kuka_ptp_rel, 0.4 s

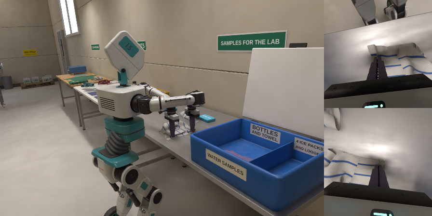R joints 93 41 -103 92 -88 79 66, 499 -217 14, 0 0 -100, -27 -96 0, 3. L joints 92 -18 -101 78 -86 79 -100, 331 -168 14, 0 0 -100, 26 96 0, 3. Torso joints 299. Base. Camera -794 -1277 687, 66 70 -28, 71 -70 -7

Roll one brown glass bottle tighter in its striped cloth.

R: PTP_REL {A1 0.75, A2 0.07, A3 0.34, A4 0.70, A5 0.26, A6 0.72, A7 0.61}
R: GRIP(0.0)
L: PTP_REL {A1 0.91, A2 0.70, A3 0.74, A4 1.31, A5 0.33, A6 0.43, A7 0.58}
L: GRIP(0.1)
